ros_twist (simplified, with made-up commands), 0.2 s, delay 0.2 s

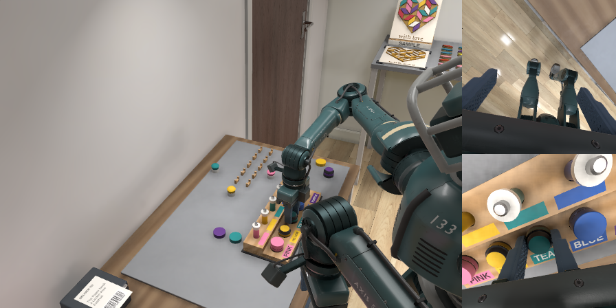R 284 -346 46, 0 1 -100, -68 -73 0, 33. L 376 153 287, 0 0 -100, 0 -100 0, 110. Base. Camera 556 577 913, -9 -82 -56, -99 12 -3

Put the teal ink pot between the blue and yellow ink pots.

right_twist: {linear: {x: 0.001, y: 0.000, z: -0.002}, angular: {x: 0.00, y: 0.00, z: 0.00}}
right_gripper: {position: 0.048}
left_twist: {linear: {x: 0.000, y: 0.000, z: 0.000}, angular: {x: 0.00, y: 0.00, z: 0.00}}
left_gripper: {position: 0.110}
cmd_vel: {linear: {x: 0.000, y: 0.000}, angular: {z: 0.00}}
